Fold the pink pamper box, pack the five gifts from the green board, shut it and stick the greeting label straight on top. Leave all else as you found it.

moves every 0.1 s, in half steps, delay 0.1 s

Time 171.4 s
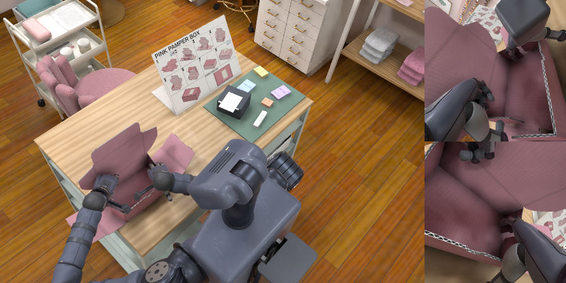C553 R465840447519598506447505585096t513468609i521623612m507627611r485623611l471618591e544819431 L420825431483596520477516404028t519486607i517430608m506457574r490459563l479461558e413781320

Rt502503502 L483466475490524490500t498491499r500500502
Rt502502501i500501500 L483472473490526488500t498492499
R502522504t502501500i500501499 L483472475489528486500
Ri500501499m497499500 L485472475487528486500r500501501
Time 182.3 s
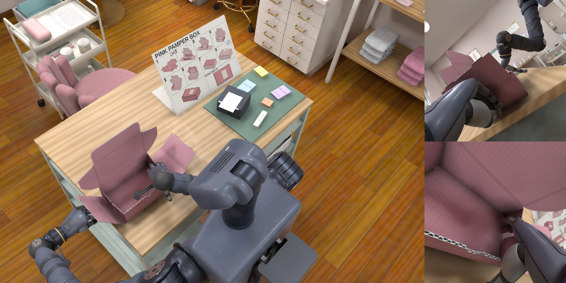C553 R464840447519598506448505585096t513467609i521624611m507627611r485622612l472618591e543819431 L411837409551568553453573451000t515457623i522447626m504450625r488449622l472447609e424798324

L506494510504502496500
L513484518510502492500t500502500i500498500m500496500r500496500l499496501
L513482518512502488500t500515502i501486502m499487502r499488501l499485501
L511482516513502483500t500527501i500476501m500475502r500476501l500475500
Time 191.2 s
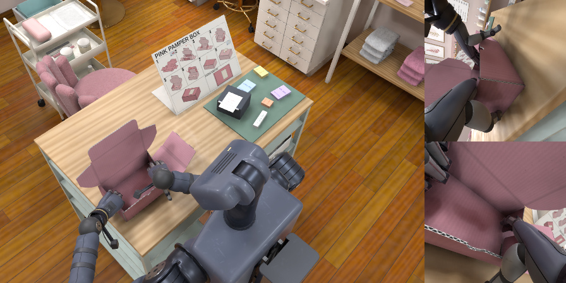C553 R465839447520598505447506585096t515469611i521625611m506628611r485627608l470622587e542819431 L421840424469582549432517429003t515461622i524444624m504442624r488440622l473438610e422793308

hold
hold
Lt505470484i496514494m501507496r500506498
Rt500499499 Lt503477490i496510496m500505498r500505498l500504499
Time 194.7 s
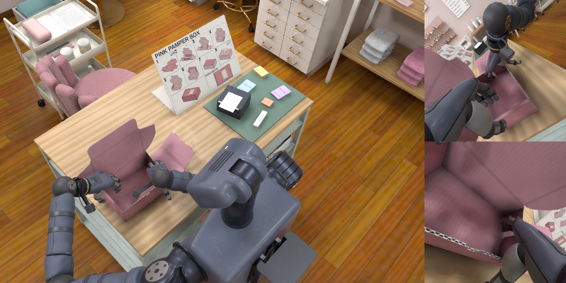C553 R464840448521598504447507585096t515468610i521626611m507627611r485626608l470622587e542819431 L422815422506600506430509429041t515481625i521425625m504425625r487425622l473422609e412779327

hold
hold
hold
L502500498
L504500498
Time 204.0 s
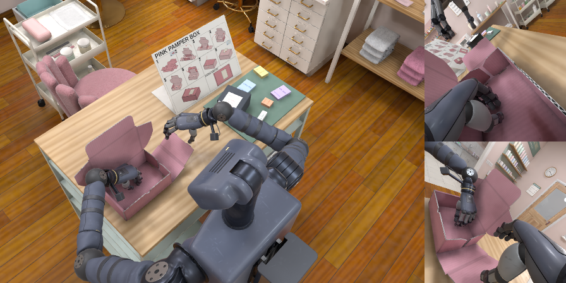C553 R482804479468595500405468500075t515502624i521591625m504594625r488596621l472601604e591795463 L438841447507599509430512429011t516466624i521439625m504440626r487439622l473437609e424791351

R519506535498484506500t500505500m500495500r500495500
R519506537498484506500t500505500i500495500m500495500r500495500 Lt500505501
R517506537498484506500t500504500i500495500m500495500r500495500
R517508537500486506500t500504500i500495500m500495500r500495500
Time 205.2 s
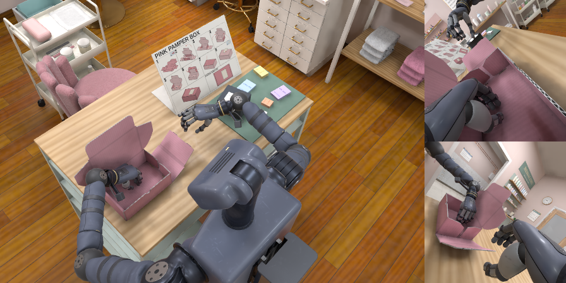C553 R493812496445583487420444480040t515517624i521571625m504574625r488577621l472605602e593800457 L438841447507599509430512429012t515467624i521439625m504440626r487439622l473437609e425791351

R502534506497506516500t500503500i500495500m500495500r500495500 Lt500506502
R502538506497506516500t500503500i500495500m500495500r500495500
R502542506495504514500t500503500i500495500m500495500r500495500
R500546506494504512500t500503500i500495500m500495500r500495500
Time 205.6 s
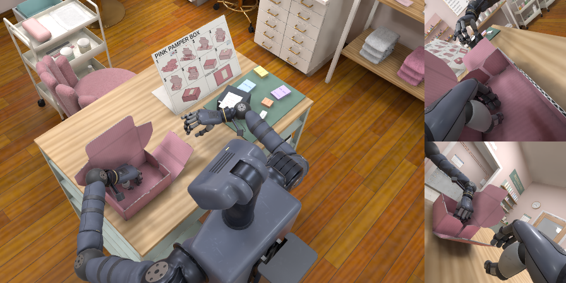C553 R494819496436576488426435484032t515520624i521565625m504569625r488571621l472605602e592805451 L438841447507599509430512429012t515467624i521439625m504440626r487439622l473437609e425791351

R500552506496504510500t500503500i500495500m500495500r500495500
R498554504498502508500t500503500i500495500m500495500r500495500
R498552502t500503500i500495500m500495500r500495500
R498552504t500504500i500495500m500495500r500495500e490506494
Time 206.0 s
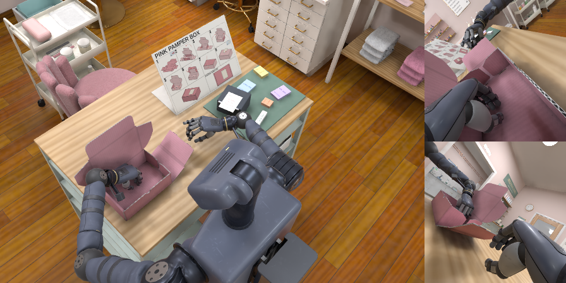C553 R494830497430570487431429487021t515524624i521558625m504562625r488564621l472605602e587811445 L438841447507599509430512429012t515467624i521439625m504440626r487439622l473437609e425791351

R492546498500496498500t500504500i500495500m500495500r500495500
R473530483500484498500t500504500i500494500m500495500r500495500
R461514471500474500500t500504500i500495500m500495500r500495500 Lt501506502
R463508475500474500500t500504500m500495500r500495500 Lt501506502
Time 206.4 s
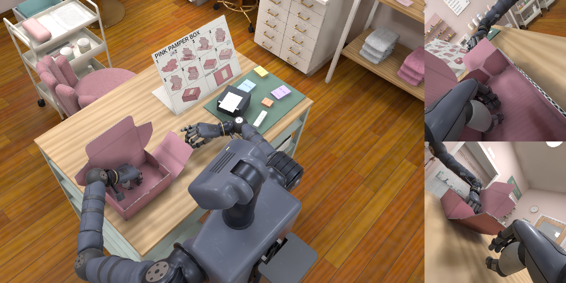C553 R490837492432570480433429480010t515529624i521552626m504556625r488558622l472605602e581812447 L438841447507599509430512429012t515467624i521439625m504440626r487439622l473437609e425791351

R471506483500478498500t500504500m500495500r500495500
R475506485500480498500t500504500r500495500
R475506483500480500500t500504500
R473504481498478500500t499504500m500499500
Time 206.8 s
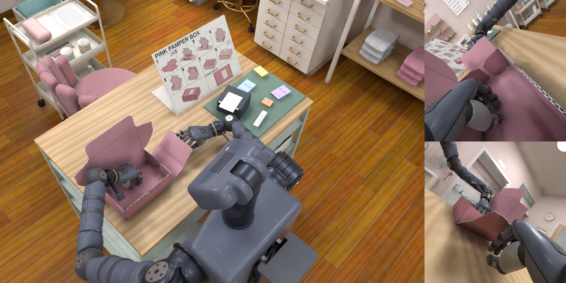C553 R485838488436571471436429470003t516533624i521551626m504551625r488552622l472605602e576811451 L438841447507599509430512429012t515467625i521439625m504440626r487439622l473437609e425791351

R469502481498478498500t499504500
R469502481500478498500t500504500
R469502479500476500500t500504500
R463500473496470504500t500504500
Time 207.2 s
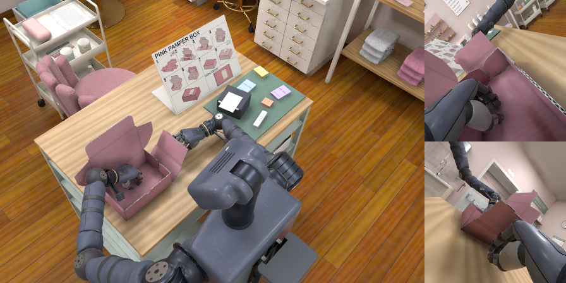C553 R478838482443571458443429458000t515538625i521551626m504550625r488551622l472605602e565808456 L438841447507599509430512429012t515467625i521439625m504440626r487439622l473437609e425791351

R461498473496470504500t500505500
R474500487498482502500t500503499i500498499m500499500
Rt501513495i499492497m500497498l500499501
Rt502513495
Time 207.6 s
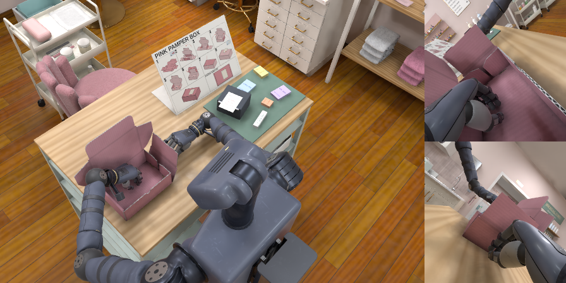C553 R473837478447568449451427452000t515540625i521551626m504550625r488551622l472605602e556806458 L438841447507599509430512429012t515466625i521439625m504440626r487439622l473437609e425790351

Rt501505498i500496498m500499499l500499500
R498502502t501502499i500497499l500499500 Lt500507501
Rt501502499l500499501
R492500500498498500500t501501499i500499499m500501500r499501500l499500500
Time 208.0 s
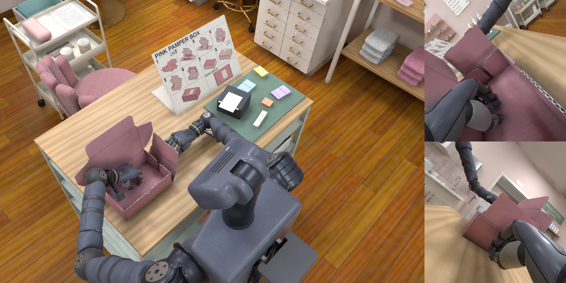C553 R474837478447568449451427452000t515541624i521551626m504549625r488551622l473600604e556806458 L438841447507599509430512429012t515467624i521439625m504440626r487439622l473437609e425791351

R482492497494494504500t500492501i501509501m500511502r499510501l499494503 L502528498
R476484493490494510500t500479501i501519502m500519502r500517501l500489504
R480480491486496513500t500475501i500524501m500527501r500527500l501484504 Lt500506502
R484480491483498515500t500481500i499518499m500519499r499520500l501486502
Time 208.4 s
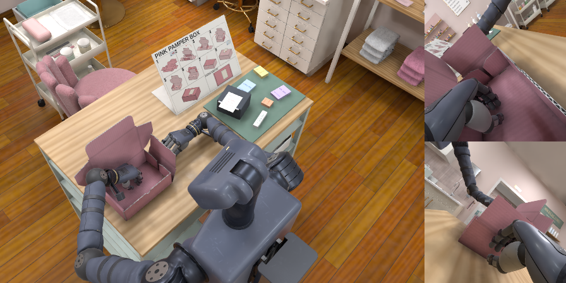C553 R471834476446563444457422455020t515528625i522564627m504564626r487564623l472592608e552805459 L438841447507599509430512429013t515468624i521439625m504440626r487439622l473437609e425791351

R486482491483500515500i499512498r500511499l500492501 Lt500506502
R486482491485500515500m500507499r500503499l499498500
R486482493484500513500m500504500
R486482493486500511500i500504500m500501500l500501500
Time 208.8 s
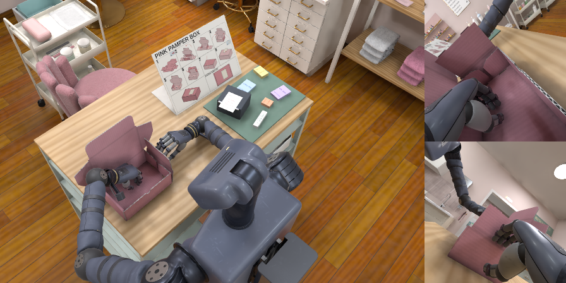C553 R467828473439547436468412466050t515514625i521578625m504580625r487580621l472582609e547806456 L438841447507599509430512429013t515467624i521439625m504440626r487439622l473437609e425791351

R486484491490500508500 Lt500505502
R484486489494500506500
R481490487498500500500i501502500
R481494487504500496500
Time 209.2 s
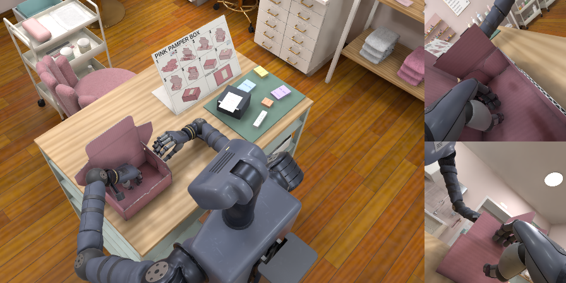C553 R465824470437541434472409470051t515514625i521580625m504580625r487580621l473582609e546807454 L438841447507599509430512429013t515467625i521439625m504440626r487439622l473437609e425790351

R479500485508500494500e510504498 Lt500505501
R479506485510500490500
R481510487515500483500
R481514487521500479500i499499500m500502501
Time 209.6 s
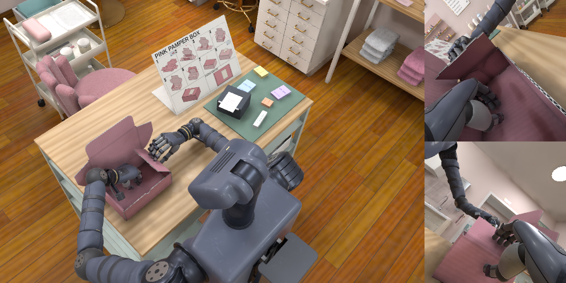C553 R461824466441552438465414462050t515514625i522581625m504578624r487580621l473582609e549808453 L438841447507599509430511429013t515467625i521439625m504440626r487439622l473437609e425790351

R486514491521500479500
R488514492517500481500m500502502
R488514494517500481500 Lt500505501
R490514496515500485500m500501501 Lt500505500
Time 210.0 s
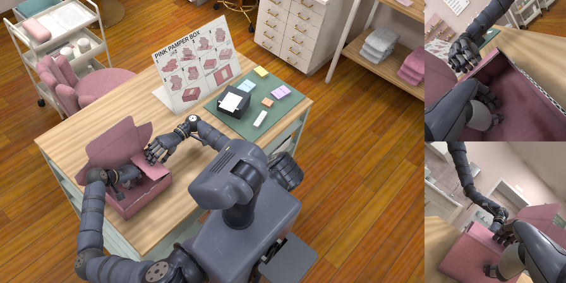C553 R460826464448566446454425452051t514514625i521580625m504581626r487580621l473582609e551808454 L438841447507599509430512429013t515467625i521439625m504440626r487439622l473437609e425790351

R492510498508500492500
Rm500499500
Rt501500499 Lt500506501
R496508502m500498500 Lt501499500i500502499m500501499
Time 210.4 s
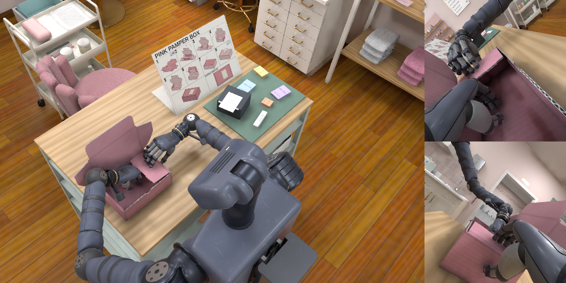C553 R459827464452572450451430448052t515514625i521580625m504582626r487580621l473582609e552808455 L438841447507599509430512429013t515467623i521439625m504440626r487439622l473437609e425791351

R496510500504502498500t501504499i500498500r500495500l500495500 L500528498t501493499i500505499m500502499
R496512500510504494500t501508500i500496500m500497499 Lt502487497i500507498m500503498
R496514498516504491500 L504528500t502485496i499507498m500503499
R494516498520506491500m500497499l500498500 Lt501489497
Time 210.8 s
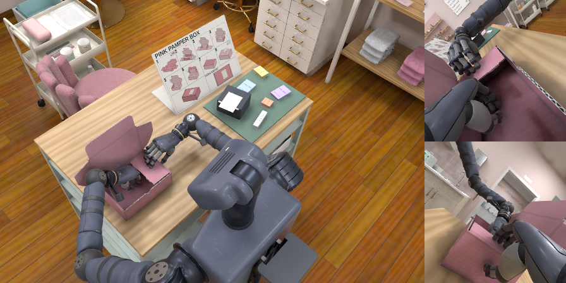C553 R459828464453577456447436444048t515517624i521579625m504580625r487575621l473578609e554808455 L437842447507599509430511429000t515458621i521446623m504443624r487439622l473437609e425791350

R494518498522506489500i500497500 Lt501496500i500501500
R494524496526508489500t500504500i500496500 L504524502t501501501i500498501m500498501
R494530498532510489500 L504526502t501504502i500497501m500497501
R494530500532510493500 L506528502t500506502i500496501
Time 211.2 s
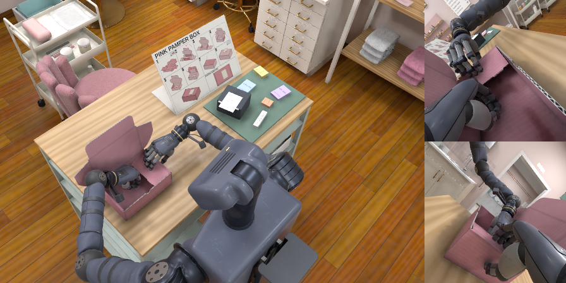C553 R459830464456586472441450437044t515519624i521578625m504578625r487575621l472577609e557808456 L438842447508599510431513429000t515456620i521447623m504445624r487440622l473437609e425791350

R496522502530510497500t500505500i500495500m500498501r500497500l500498500 Lt500507503i500496502m500497501
R498522504530510499500 L504528502t500507503i500496502
R498520506532508501500i500495500m500498500l500497500 Lt500506503
R498518508530506501500t500504499i500494499m500497499r500497500l500497500 Lt500506503
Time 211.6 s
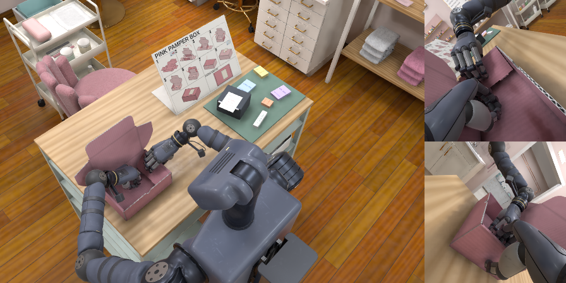C553 R459835464457590500435468431038t515522624i521575625m504576625r487572621l472574609e564809454 L438842447508599510430513429000t515458621i520446624m504442624r487439622l473437609e425791351

R498514508526506499500t500505499i500494499m500497499l500497500 Lt500507503
R496514508522504491500t500506499i500493499m500497500 Li500495501m500499501
R494512508517500485500t500506499m500497500r500498500l500498500 Lt500508503
R494512508515500483500t500506499i500494500m500497500
